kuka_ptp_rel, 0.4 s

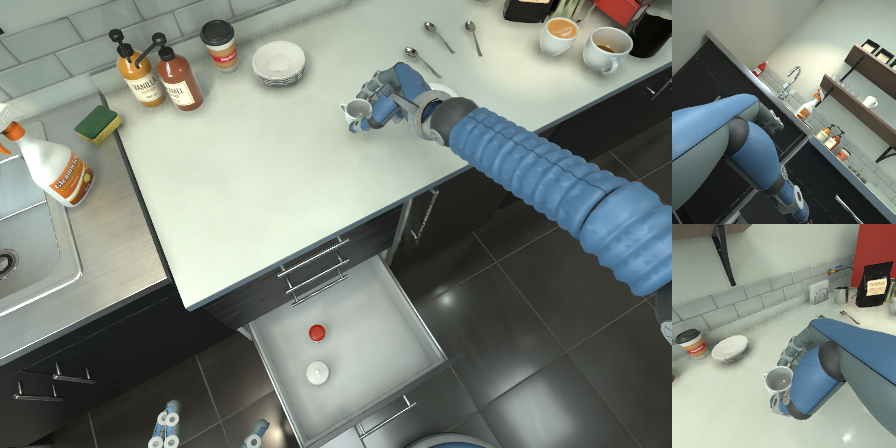R joints 139 -2 -13 73 -8 -16 76, 977 -386 1002, 56 32 -76, 51 -86 0, 53, tips 26 33 198, 41 114 199, 11 109 200, -18 67 91. L joints 120 37 5 126 -43 87 53, 682 273 814, 64 -76 -8, -75 -61 -24, 154, tips 26 17 196, 37 -167 198, 7 -168 200, -22 -169 194. Torso joints 18. Camera 517 62 1714, 35 -27 -90, -64 -77 -2

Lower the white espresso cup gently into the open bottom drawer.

R: PTP_REL {A1 0.17, A2 0.00, A3 -0.01, A4 0.13, A5 0.05, A6 -0.03, A7 -0.09}
R: GRIP(38.2)
